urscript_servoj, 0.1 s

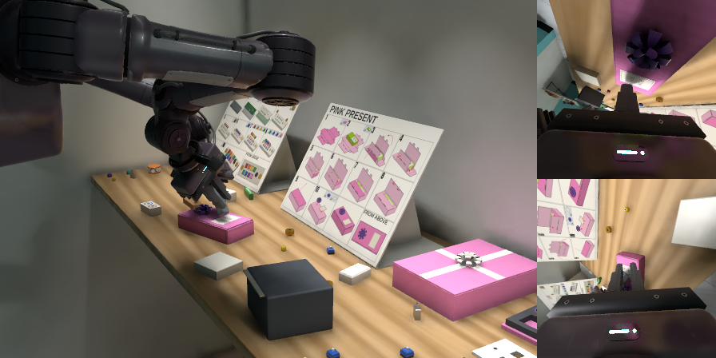R joints 80 37 -101 120 -71 -55 78, 476 -101 897, 64 0 -77, -77 0 -64, 12. L joints 80 16 -108 60 -44 38 60, 539 -37 843, -22 -64 -74, 96 -1 -27, 0. Torso joints 740. Base. Camera -338 -922 1265, 73 62 -27, 64 -76 -2
servoj([1.3882, 0.6424, -1.7697, 2.0944, -1.2336, -0.9664, 1.3563]) # right
rq_move(226) # right
servoj([1.3911, 0.2728, -1.8908, 1.0421, -0.7598, 0.6645, 1.0433]) # left
rq_move(255) # left
set_torso([0.740])
set_base([0.000, 0.000, 0.0000])

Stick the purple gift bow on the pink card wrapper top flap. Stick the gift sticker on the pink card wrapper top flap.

servoj([1.4224, 0.6625, -1.7073, 2.0321, -1.2656, -0.7670, 1.2921]) # right
rq_move(184) # right
servoj([1.4938, 0.3023, -1.9154, 1.1326, -0.8405, 0.6087, 1.0510]) # left
rq_move(185) # left
set_base([0.000, 0.000, -0.0002])
